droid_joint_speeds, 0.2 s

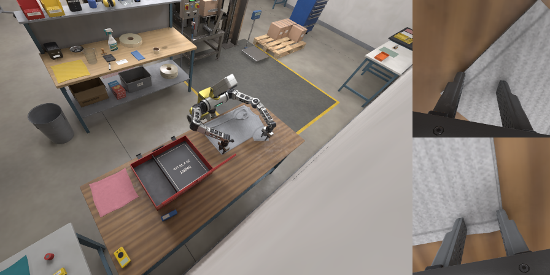R joints 118 44 -124 93 -70 76 -48, 479 -247 14, 0 0 -100, 100 -3 0, 41. L joints 102 18 -116 39 -65 85 -74, 615 229 17, 0 0 -100, -100 3 0, 42. Torso joints 255. Base. Camera 995 -1129 1512, -39 46 -80, 63 76 13

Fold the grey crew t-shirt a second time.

[-0.01, 0.01, -0.01, 0.02, -0.03, -0.03, 0.01, 0.65, -0.04, -0.04, 0.01, -0.11, 0.02, 0.05, -0.06, 0.64, 0.000, 0.000, 0.000, 0.00]
